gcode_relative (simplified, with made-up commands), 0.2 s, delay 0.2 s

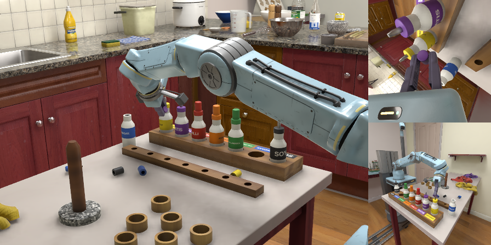R 806 -203 118, 20 -59 -78, -33 71 -63, 18. Camera -103 737 506, 63 -71 -31, -76 -65 -3

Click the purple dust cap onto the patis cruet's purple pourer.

G91 G1 X-3.7 Y-4.1 Z8.3 A-3.9 B5.7 C4.3 S0.0
